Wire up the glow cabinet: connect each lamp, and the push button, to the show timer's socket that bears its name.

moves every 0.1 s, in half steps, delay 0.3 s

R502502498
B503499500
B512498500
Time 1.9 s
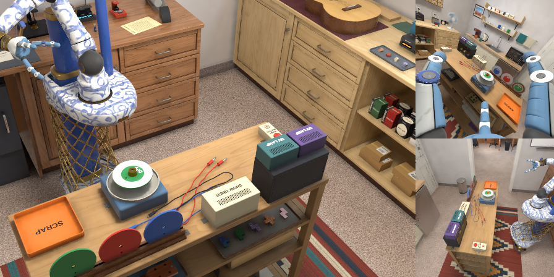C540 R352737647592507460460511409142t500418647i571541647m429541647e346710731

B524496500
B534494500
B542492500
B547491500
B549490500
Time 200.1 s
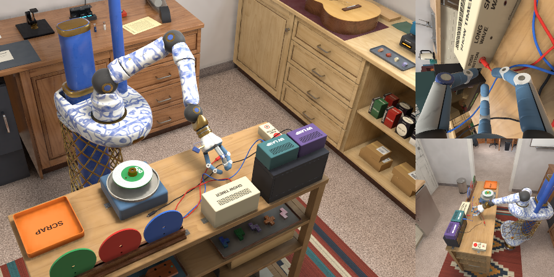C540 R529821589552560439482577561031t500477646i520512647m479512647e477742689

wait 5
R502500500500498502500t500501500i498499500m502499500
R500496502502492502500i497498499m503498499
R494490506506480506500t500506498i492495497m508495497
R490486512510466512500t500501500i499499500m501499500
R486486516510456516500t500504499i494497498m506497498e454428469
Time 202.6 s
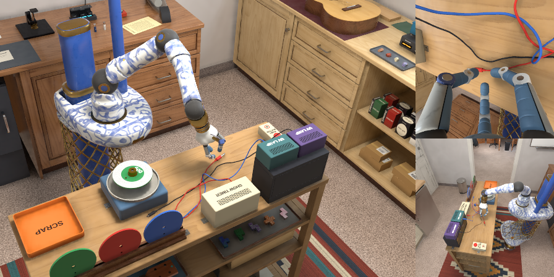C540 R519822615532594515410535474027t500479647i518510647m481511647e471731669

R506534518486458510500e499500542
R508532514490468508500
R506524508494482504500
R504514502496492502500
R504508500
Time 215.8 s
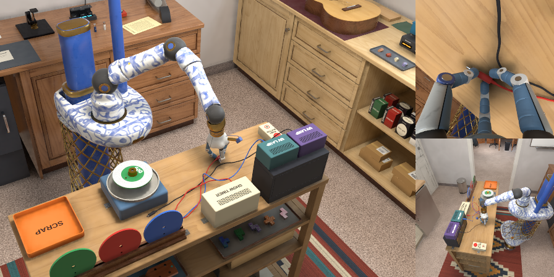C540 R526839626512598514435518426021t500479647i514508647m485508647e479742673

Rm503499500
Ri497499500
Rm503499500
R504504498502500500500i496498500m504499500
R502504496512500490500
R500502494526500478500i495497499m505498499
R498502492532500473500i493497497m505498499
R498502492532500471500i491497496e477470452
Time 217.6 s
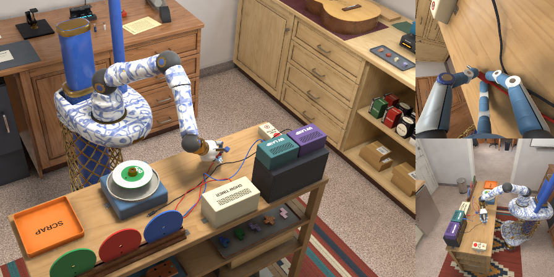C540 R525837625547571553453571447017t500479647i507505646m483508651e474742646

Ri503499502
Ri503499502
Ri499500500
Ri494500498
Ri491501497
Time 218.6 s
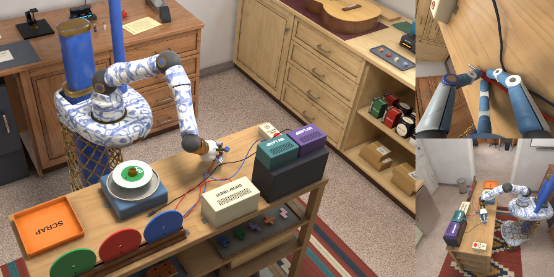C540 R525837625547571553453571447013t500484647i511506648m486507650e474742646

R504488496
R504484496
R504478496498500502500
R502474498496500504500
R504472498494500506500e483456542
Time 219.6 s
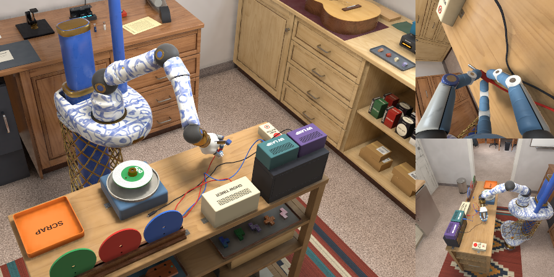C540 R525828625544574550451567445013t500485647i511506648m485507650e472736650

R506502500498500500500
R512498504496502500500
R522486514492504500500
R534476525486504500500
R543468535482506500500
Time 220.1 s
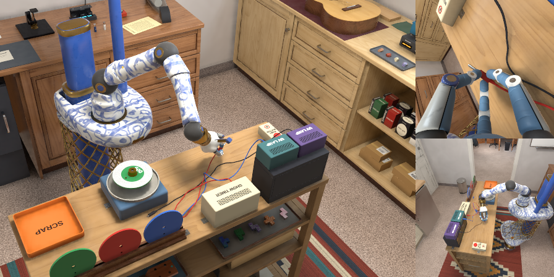C540 R525828626544576549450565443013t500485647i511506648m485507650e471735652

R551466541478508500500
R555468545476506500500
R559470547476504498500e469460585
R561474549476504498500
R563478549474504498500
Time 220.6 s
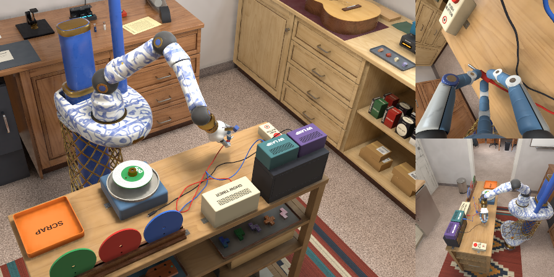C540 R535820634546582535447557437013t500485647i511506648m485507650e468727666

R563480549474502498500
R563482549474500498500
R561484547472500498500
R557488545470500500500e487508582
R555488541470498502500e491518582
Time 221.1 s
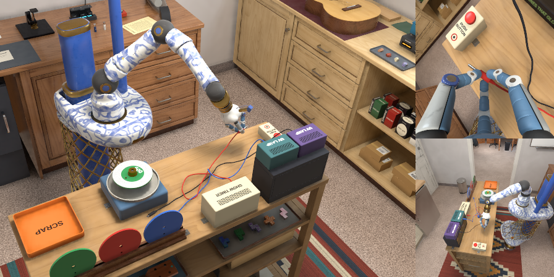C540 R550814646548587515446542427014t500485647i511506648m485507650e467727683

R555492539470496504500e495526578
R553494537470496504500e495532572
R551494537470496504500
R547494535472496504500
R540496527476496504500
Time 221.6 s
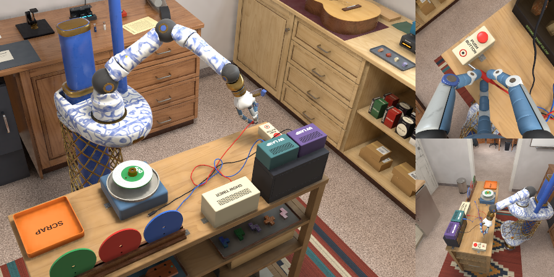C540 R563810656546589495447523418014t500485647i511506648m485507650e470734695

R528500516486498502500
R516500508492500500500
R508502502
hold
hold
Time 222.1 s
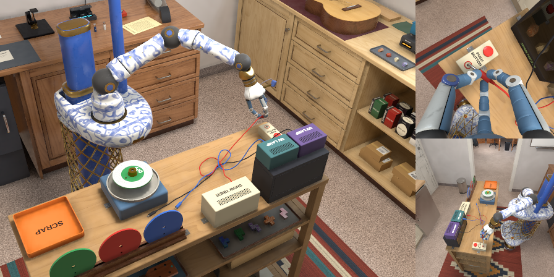C540 R573809664544587477449502414014t500485647i511506648m485507650e473745704

hold
hold
hold
R502504498496496502500
R502504498492494504500
R502504500480488506500
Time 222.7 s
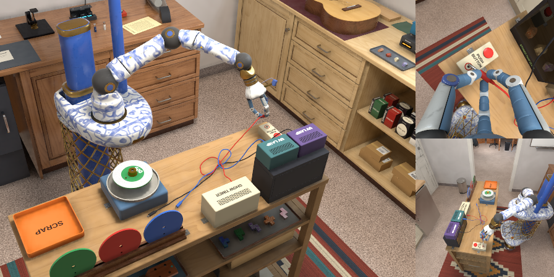C540 R574808664544587476449501414014t500485647i511506648m485507650e474746704

R502504502468480509500
R500506504460474513500
R500506502458472515500
R500506502456472515500
R500506504456472515500
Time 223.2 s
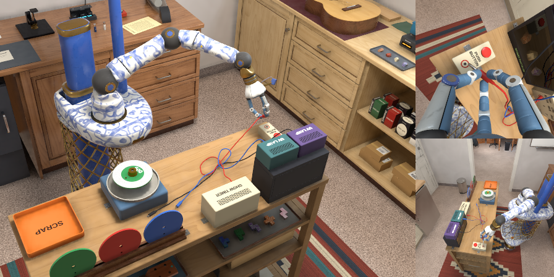C540 R573809664542584466460483410014t500485647i511506648m485507650e473748707

R500508504454472515500
R498508502454472513500
R500508502454472513500
R498508502456472515500
R498508502456472515500
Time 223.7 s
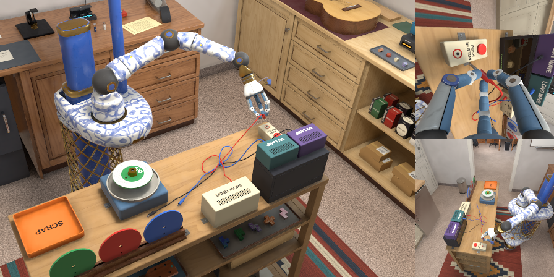C540 R572810664544570443491441420014t500485647i510507648m485506650e470757719

R498508502456472513500e459534559
R498510502458474513500e459540557
R498508500462478513500
R500506500474484510500
R500506500486490504500
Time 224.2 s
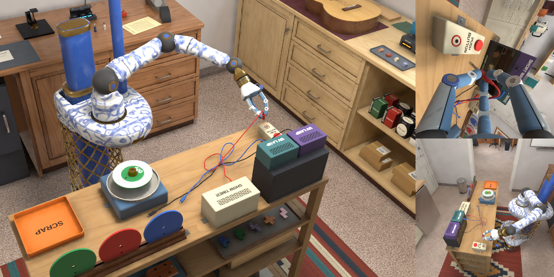C540 R572810665552551431518415450014t500485647i510507648m485506650e465766729

R500506498494496502500
R502504498
hold
hold
R506506502
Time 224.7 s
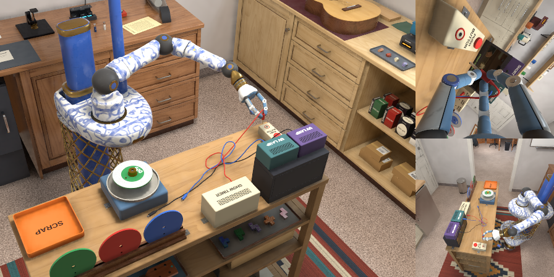C540 R571811665556544430525410464014t500485647i510507648m485506650e463769732

R514508510498502504500
R528516522496504508500
R536522531496504510500
R536526531496502510500
R528526524496502508500
R518522512
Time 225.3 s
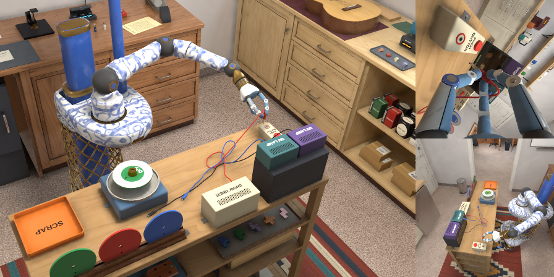C540 R574812667553545428527410465014t500485647i510507648m485506650e465772730

R510516504500500502500
R504508500
hold
hold
hold
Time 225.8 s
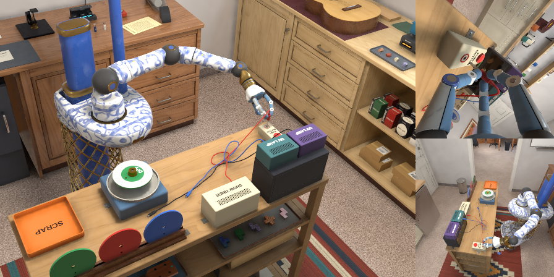C540 R579817673549546426532411466014t500485647i510507648m485506650e471778725

hold
hold
R502502500
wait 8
R504510500
R504516500
R502516500498502500500
R502514498
R502512498500500500500
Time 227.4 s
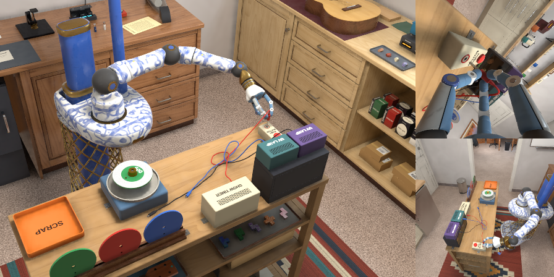C540 R579818673550546426532411466014t500485647i510507648m485506650e471779725

R504512498
R502512500
R502514500
R502514500
R504512498
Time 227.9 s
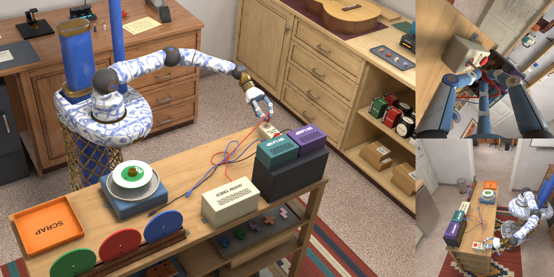C540 R579821673549545426532411467014t500485647i510507648m485506650e471781725

R504512498
R502512498
hold
Ri498495498
Ri499493498
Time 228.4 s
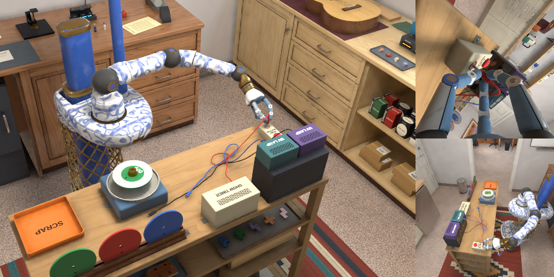C540 R579823673549545426532411467014t500485647i510508648m485507650e471782724

Ri499491497
Ri497493497
Ri497497498m504498499
Ri499502501m501499500
Rt500499500i501504502m499500500
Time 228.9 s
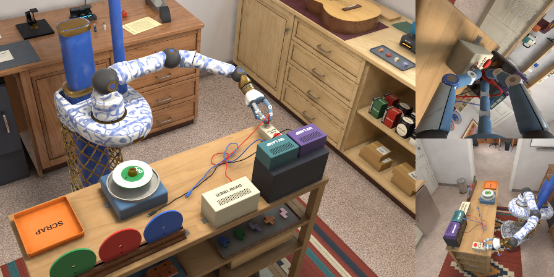C540 R579824673549545426532411467013t500485647i512503648m486508650e471782725

Rt500498500i502504501m498501500
Rt500497500i503504500
R504502498t500497500i504503500m498502499
Rt500495500i507505500m495503499
Rt500490500i510507500m491506498
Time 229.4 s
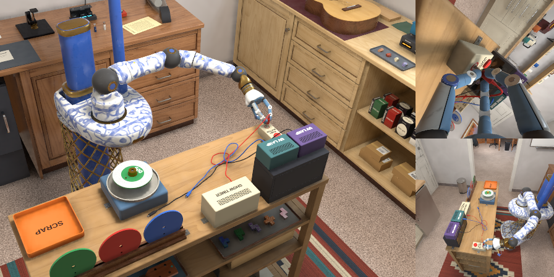C540 R579824673549545426532411467015t500483647i512503648m484509650e471782725

Ri508507500m493504498
Rt500496500i505505499m496502498
Rt500501500m499500499
hold
Rt500501500m501500500
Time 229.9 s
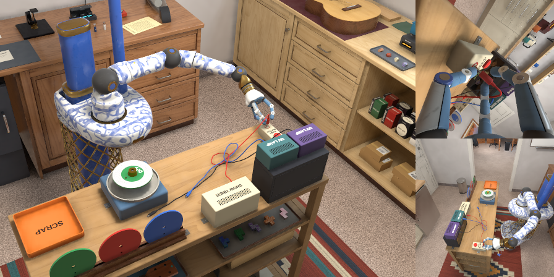C540 R579824673549545426532411467037t500473647i522511647m477514648e471782724

R504502498506502504500
R504502498512502506500
R504500498518504508500
R504496498524506510500
R504492496528506512500
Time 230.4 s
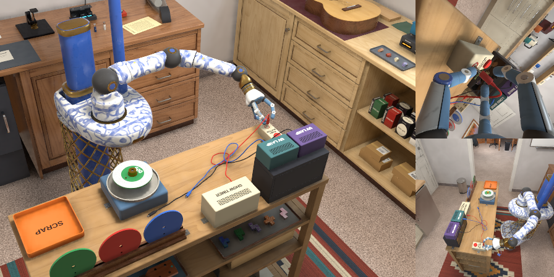C540 R579823673548548427533413464037t500474647i523513646m477513647e471781724

R504488494530506512500
R504486496530506512500
R506484496528506512500
R506486494518504508500
R506490496
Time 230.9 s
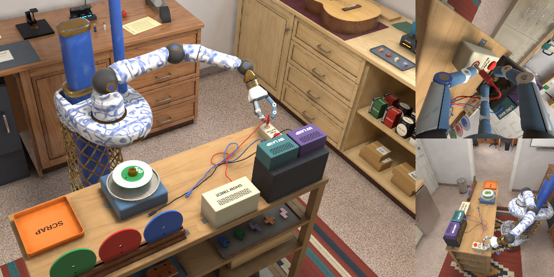C540 R579822673539567437538426444037t500474647i523513646m477513647e476771716

R504496500
hold
hold
hold
hold
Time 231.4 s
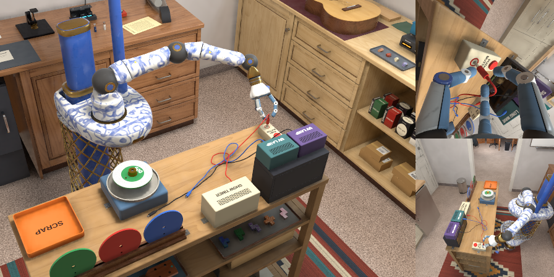C540 R579819673535575444540434436037t500474647i523513646m477513647e479766709

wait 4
R504502498t500502500i498499500m503498500
R504502496t500505500i496498500m505497500
Rt500505500m505497500
Rt500505500i496498500m505497500
Rt500505500i496498500m505497500
Rt500505500i496498500m505497499
Rt500505500i496498500m505497499
Rt500505500i496498500m505497500
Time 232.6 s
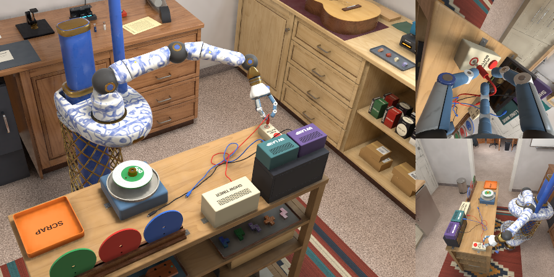C540 R579819672535575444540434436026t500480647i519511646m483510647e479766709

Rt500505500i496498500
Rt500505500i496498500m504497500
Rt500505500i496498500m505497500
Rt500505500i496497500m505497500
R504504500t500505500i498499500m501500500
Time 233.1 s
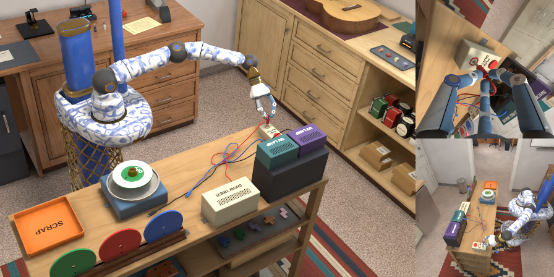C540 R579819672535575444540434436011t500488647i514508647m489506647e479766709

R504508502t500505497i493496496m508495495
R504512502i493496495m508494494
R504514500t500505497i491496496m510493494
R504518500t500505498i492496496m510494495
R506522500
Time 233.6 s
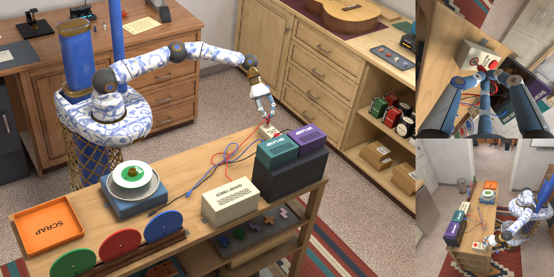C540 R579819673535575444540434436002t500494647i510506647m493505647e479766709

R506524498
R506524496i492495496
R504524498
R506528496
R508530494
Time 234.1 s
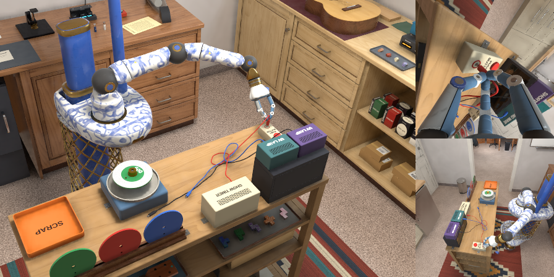C540 R579821673535575444540434437001t500496646i510506646m492506648e479767709

R508534494
R508536494
R510538492
R510532492
hold
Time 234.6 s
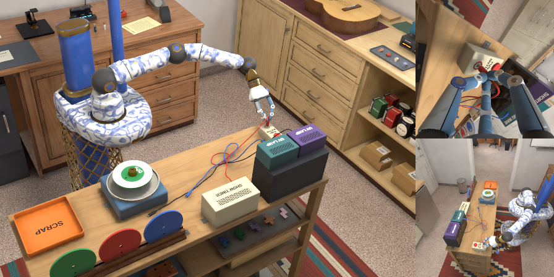C540 R578823673536574443539433437002t500497645i510508647m492508648e479768710

R510526492
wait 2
R510522494t500501499i496497498m505496497
R508518494t500499500i499500500m501500500
R506510498i501500500m499500500
R500500504t500498500i502501500m499501500
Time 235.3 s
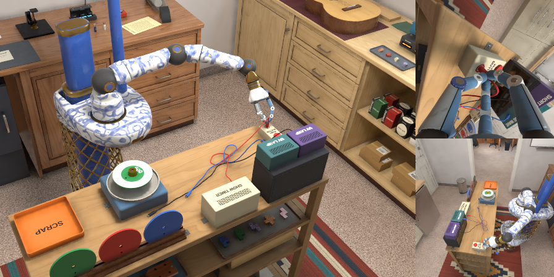C540 R579825673536574443539433437001t500497645i510507647m492507648e479769710

R496484512t500498500i503501500m498501500
R488468522t500497500i503501500m498501500
R484458530t500489501i507504500m493502500
R481458532t500484501i511506500m490504499
R488470524t500486501i508504500m491503499e465472539
